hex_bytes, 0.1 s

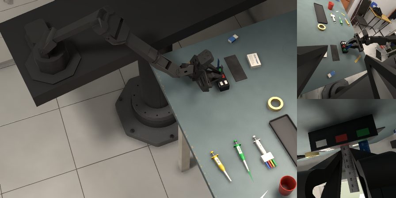R 193 1581 1098, 84 47 25, -29 0 96, 14. L 322 1341 1332, -25 49 -83, -95 -27 13, 66. Camera 1630, -4 85 53, 100 5 0

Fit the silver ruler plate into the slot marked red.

7FE7FE805800800800903800800800800800800000
